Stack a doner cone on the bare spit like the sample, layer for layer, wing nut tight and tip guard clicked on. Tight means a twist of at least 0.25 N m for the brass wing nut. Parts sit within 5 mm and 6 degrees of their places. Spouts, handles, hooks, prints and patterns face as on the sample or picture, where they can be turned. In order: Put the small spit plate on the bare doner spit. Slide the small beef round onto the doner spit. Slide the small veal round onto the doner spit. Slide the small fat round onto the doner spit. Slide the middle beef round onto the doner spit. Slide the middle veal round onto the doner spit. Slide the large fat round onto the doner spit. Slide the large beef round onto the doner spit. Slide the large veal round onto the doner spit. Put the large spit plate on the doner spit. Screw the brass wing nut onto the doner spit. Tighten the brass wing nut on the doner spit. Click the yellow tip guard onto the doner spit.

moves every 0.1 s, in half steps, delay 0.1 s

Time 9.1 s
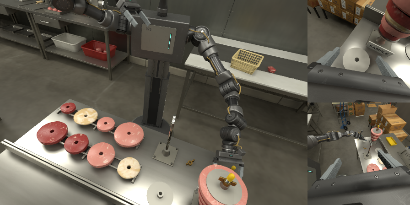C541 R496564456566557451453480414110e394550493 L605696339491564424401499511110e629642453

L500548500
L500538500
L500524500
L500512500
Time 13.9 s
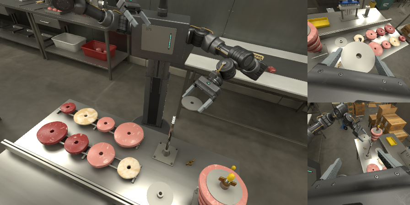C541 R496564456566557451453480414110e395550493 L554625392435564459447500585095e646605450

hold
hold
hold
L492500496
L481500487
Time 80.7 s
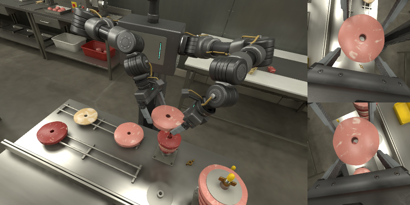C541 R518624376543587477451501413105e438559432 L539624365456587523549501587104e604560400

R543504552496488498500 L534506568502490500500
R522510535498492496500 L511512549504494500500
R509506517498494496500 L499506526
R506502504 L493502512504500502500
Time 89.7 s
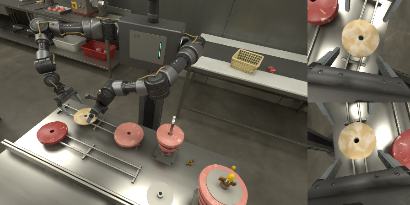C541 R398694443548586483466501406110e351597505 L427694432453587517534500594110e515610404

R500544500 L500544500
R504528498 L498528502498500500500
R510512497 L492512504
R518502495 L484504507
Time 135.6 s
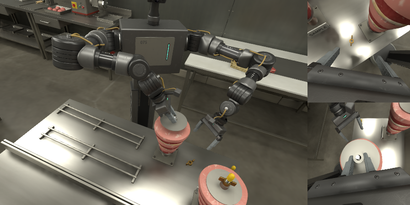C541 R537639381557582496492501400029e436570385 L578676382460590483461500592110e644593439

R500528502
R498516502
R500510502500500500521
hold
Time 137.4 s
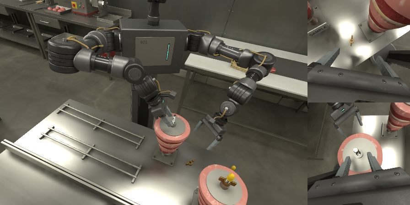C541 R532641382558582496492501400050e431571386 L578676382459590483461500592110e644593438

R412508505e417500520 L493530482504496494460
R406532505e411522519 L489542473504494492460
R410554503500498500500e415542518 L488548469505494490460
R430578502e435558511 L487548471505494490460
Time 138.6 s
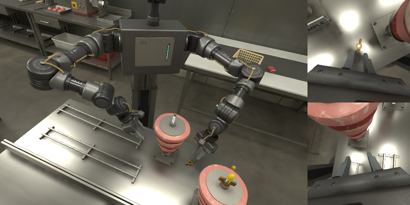C541 R503674385557582496492500400050e405595391 L573695370473595485453500588026e628602424

L500500500
hold
hold
hold
L500508500500502500500
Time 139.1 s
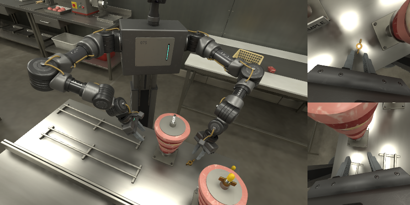C541 R503675385557582496492500400050e405596391 L573695370473595485452500588026e628602424

L502518500500504500490
L502534500500504500500
L502546498500504500500
L502550500
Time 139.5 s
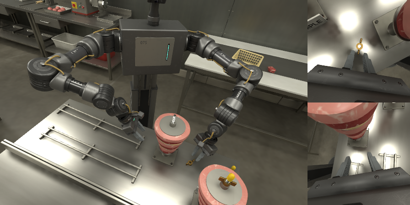C541 R503675385557582496492500400050e405596391 L573700370472595486455500589018e627604424

L500542500
L500524500
L500512500
hold
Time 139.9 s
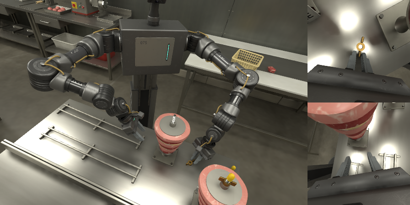C541 R503675385557582496492500400050e405596391 L574707370472595486455500589016e625610423

hold
L500500500500500500484
hold
hold
L500500502
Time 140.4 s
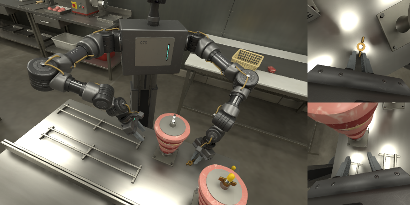C541 R503675385557582496492500400050e405596391 L574708370472595486455500589010e625610423

hold
hold
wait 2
L500496500
L500490500
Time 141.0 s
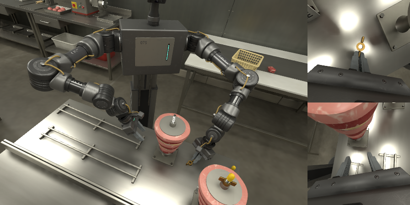C541 R503675385557582496492500400050e405596391 L574708370472595486455500589005e625610423

L500476500
L500462502
L502446508500496500500
L503434516500488500500
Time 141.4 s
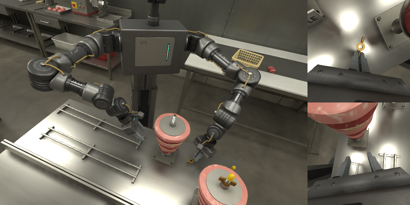C541 R503675385557582496492500400050e405596391 L574702370472595486455500589005e626607424

L505418528500476500500
L506404540500468500500
L506396544500464500500
L502394544502462500500e529432526
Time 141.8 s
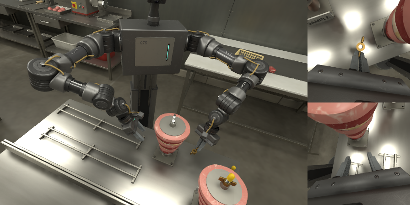C541 R503675385557582496492501400050e405596391 L575685377476595480440501580005e633598428

L498394540502462500500e517430519
L494394538502462500500e511430517
L488398535502464500500e499428510
L482400535500466500500e490426505
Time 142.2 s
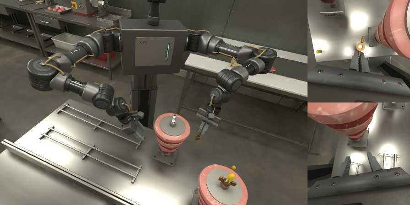C541 R503675385557582496492500400050e405596391 L575663385481595475421500561005e638585433

L476402533500466500500e480424501
L468406530502466500500e466410498
L456414530502468500500e448402493
L445420527502468500500e432392494
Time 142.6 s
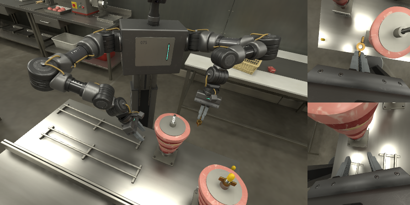C541 R503675385557582496492500400050e405596391 L570643391487595471408500540005e634569434

L432432528502468500500e418396492
L422442528500468500500e409410487
L410456529500470500500
L404470529500472500500e385438480
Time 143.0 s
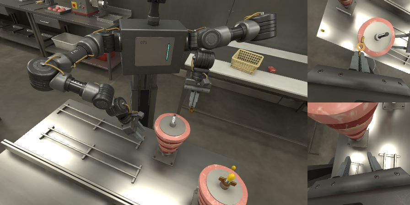C541 R503675385557582496492500400050e405596391 L556630397495595469402500519005e619548432

L411484523500478500500e390444488
R500500500 L425494518500482500500e408460491
L453498514502488502500e444482495
L478500507
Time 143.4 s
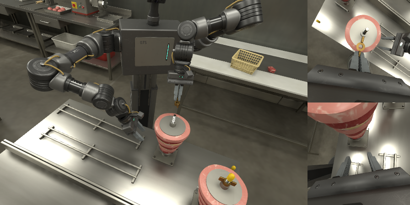C541 R503675385557582496492500400050e405596391 L538627402500595469400501504005e597537429

L494500502
hold
hold
hold
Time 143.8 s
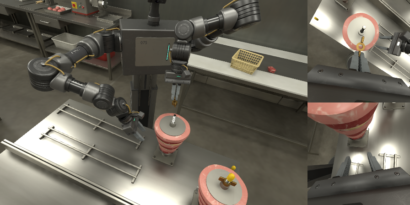C541 R503675385557582496492500400050e405596391 L537627403499595469400500502005e593537429

hold
hold
hold
hold
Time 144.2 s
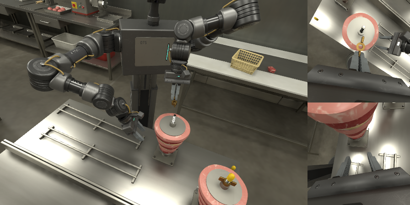C541 R503675385557582496492500400050e405596391 L537627403499595469400500503005e593537429

hold
L498498492
L499498478
L500500456
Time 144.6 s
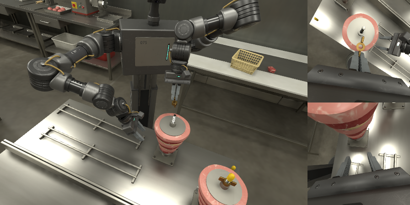C541 R503675385557582496492500400050e405596391 L537627401499595469400500503005e593537429

L501500440498500500500
L501500438
L501500450
L499502472
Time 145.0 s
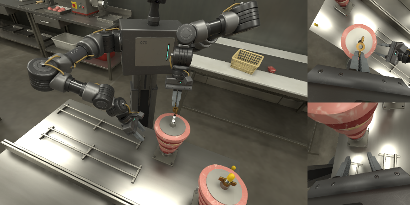C541 R503675385557582496492500400050e405596391 L537627390499595469400500503005e593540426

L501506488
L500514496
L500522500
L500522500
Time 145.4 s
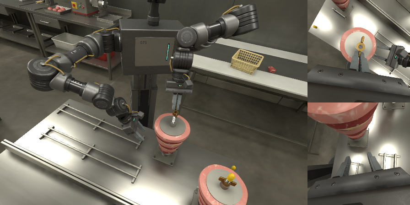C541 R503675385557582496492500400050e405596391 L537629387499595468400500503005e593542425

L500516500
hold
hold
hold
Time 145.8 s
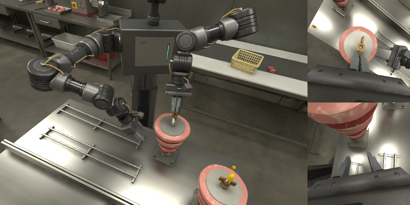C541 R503675385557582496492500400050e405596391 L537632387499595469400500503005e592544423

hold
L500504500
L500512500
L500526500
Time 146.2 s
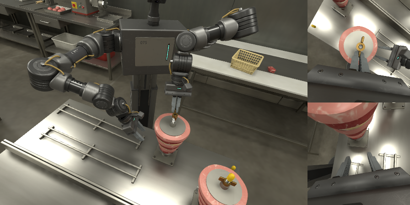C541 R503675385557582496492500400050e405596391 L537633387499595469400500503005e592544423

L500534500
L500534500e493516488
L502528500
L500518502
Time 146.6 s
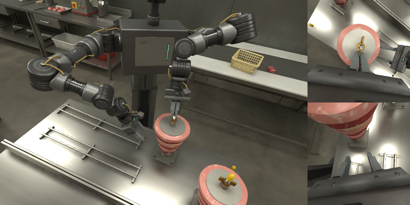C541 R503675385557582496492500400050e405596391 L537639387499595469400500503005e592548421

L502510502500502500500
L504506500500516500500
L508506500500532500500
L510506499500540500500
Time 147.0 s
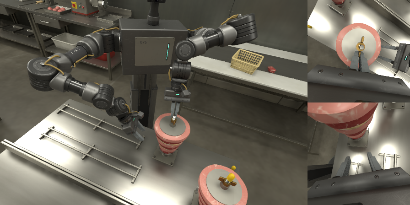C541 R503675385557582496492500400050e405596391 L537640387497595468400500510005e592549420

L510506499502542500500
L510506499500542498500
L510506499500540498540
L506506498502526500540
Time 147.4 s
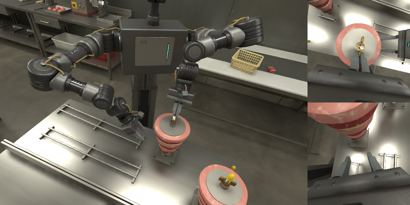C541 R503675385557582496492500400050e405596391 L539640387488595470408500538005e601551422

L504506500502510500540
L500500500500502500537
hold
hold
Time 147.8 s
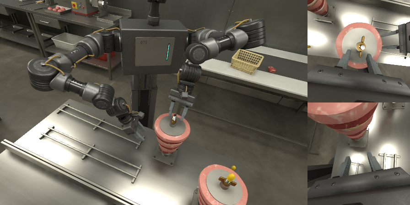C541 R503675385557582496492500400050e405596391 L539641387486595472411500545054e604553422

hold
hold
L498500492510498495500
L495500486521498489500
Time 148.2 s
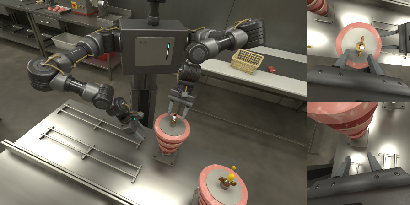C541 R503675385557582496492500400050e405596391 L539641387486595473411500545056e604552422

L491502482527500485500
L491502482527502487500
L491500483527500487500
L491500483525500487500
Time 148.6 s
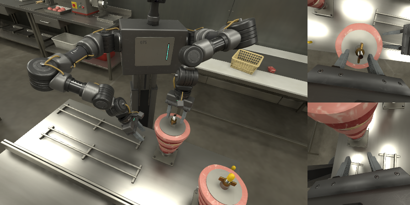C541 R503675385557582496492500400050e405596391 L538641383495599491411500545056e594552419

L471500480514498493500
L451502477504496496500e428504490
L443502487500496498500
L448502501500496500500
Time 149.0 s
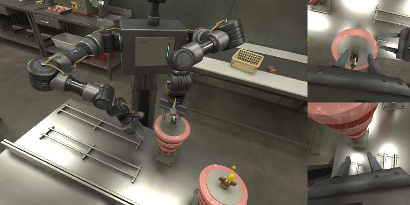C541 R503675385557582496492500400050e405596391 L531642379500600500410500544056e580553416

L461500522500496502500
L476500539500496502500
L495500552500496500500
L515500555500496500500
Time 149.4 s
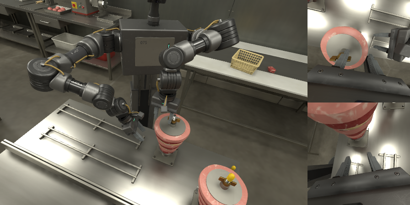C541 R503675385557582496492501400050e405596391 L524642384500600500409500541056e574553416

L532500546500494500500
L545498526500494500500
L550500501500494500500
L543500478
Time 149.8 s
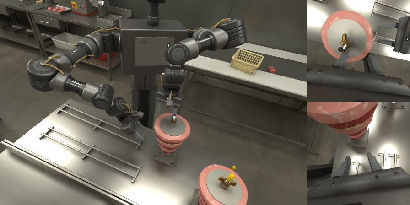C541 R503675385557582496492500400050e405596391 L530642391500600499408500538055e582552417

L528500457500496500500
L509500446500494500500
L487500447
L468500454500496498500
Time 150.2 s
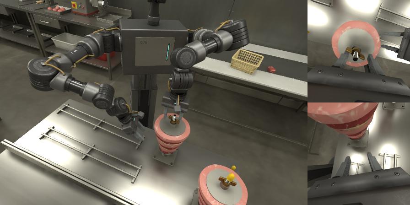C541 R503675385557582496492500400050e405596391 L534642383500600500406500535055e585553417

L455500474500496500500
L450500493498496500500
L459500520498496500500
L470498538
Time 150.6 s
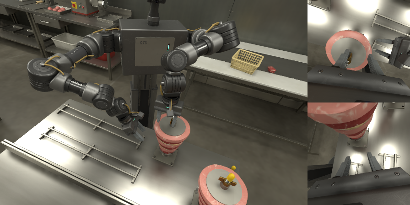C541 R503675385557582496492501400050e405596391 L526642378500600500405500532056e575555415

L491498554500496500500
L511498555500496500500e534488508
L530498546500494500500e544488508
L542498530e548492509
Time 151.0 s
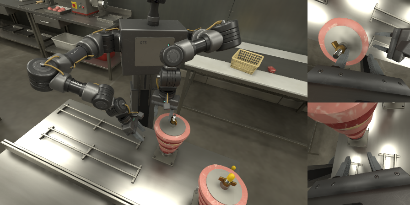C541 R503675385557582496492501400050e405596391 L525642388500600499405501530055e577554416

L548500507502494500500e544498506
L545502482
L532500460502494500500
L515500447500494500500
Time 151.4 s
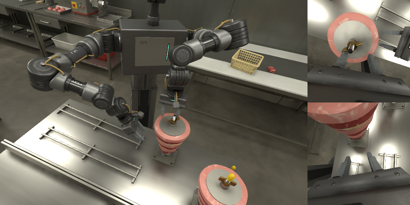C541 R503675385557582496492500400050e405596391 L533642388500600500404500527055e585553417

L491500445
L473500450498496498500
L458500470500496498500
L452500491500496500500
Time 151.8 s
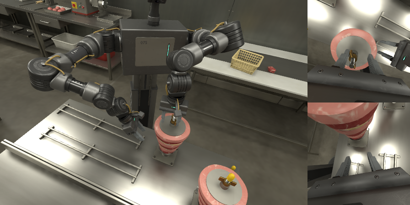C541 R503675385557582496492500400050e405596391 L531642378500600500403500523056e579555415

L457500518500496500500
L468500536498496500500
L487498551498496500500
L507498556500496502500
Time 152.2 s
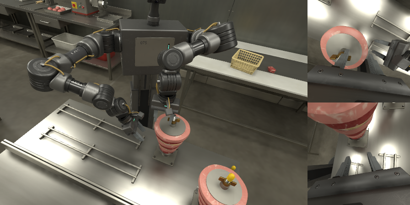C541 R503675385557582496492501400050e405596391 L523642381501600499402501521056e573556415

L526498547502496502500
L540500532500494500500
L548500509500494500500
L545500484
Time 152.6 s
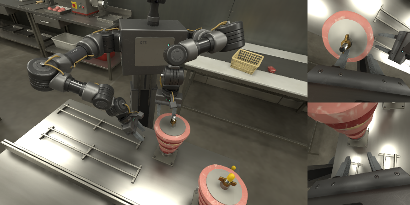C541 R503675385557582496492500400050e405596391 L529642389500600499402500518055e581555416

L534500462502496500500
L519500449500494498500
L497500446500494498500
L477500449
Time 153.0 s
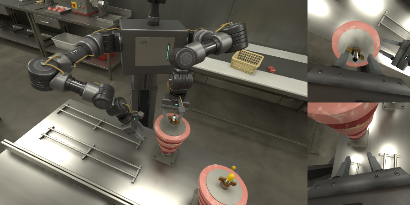C541 R503675385557582496492500400050e405596391 L534642382500600500401500514055e584556416

L460500466500496500500
L453500487498496500500
L457500514498496500500e470494500
L464500534498496500500e486484507
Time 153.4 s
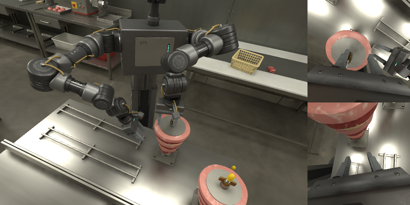C541 R503675385557582496492500400050e405596391 L527642376500600500401500511056e574557414

L481500551500496500500e505476510
L501500558500496500500e526480509
L521498549500494502500
L538498536
